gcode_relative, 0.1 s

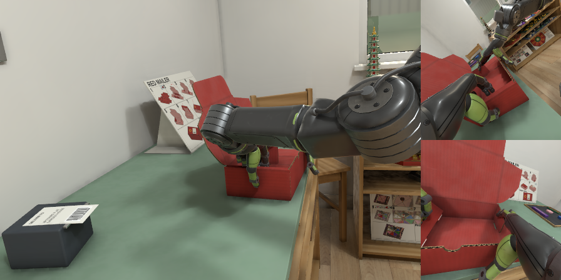R 471 -141 802, 41 26 -88, 84 -49 24, 96, tips 15 -37 105, 21 130 107, 4 131 108, -13 131 105, -31 124 85. L 513 36 833, -3 -27 -96, 6 96 -27, 37, tips 15 -23 124, 23 -75 125, 6 -75 126, -10 -41 66, -22 -39 60. Base. Camera 327 803 1132, 35 -90 -25, -94 -34 -10

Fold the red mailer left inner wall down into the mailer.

T2 G91 G1 X0.8 Y1.3 Z-2.1 A4.5 B-0.4 C-0.1 S33.8
T2 M100 (thumb) 0.1 -1.6 0.0
